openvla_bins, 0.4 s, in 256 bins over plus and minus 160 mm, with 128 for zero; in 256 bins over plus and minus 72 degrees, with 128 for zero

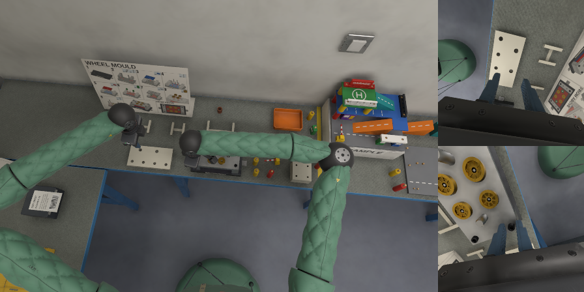R -94 61 1203, 0 35 94, -26 90 -34, 20. L -317 -25 1158, 1 35 94, 10 -93 35, 42. Base. Camera 1248, 0 -35 -94

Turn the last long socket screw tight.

128 128 128 129 98 49 46 128 128 128 128 128 128 97 128 128 128
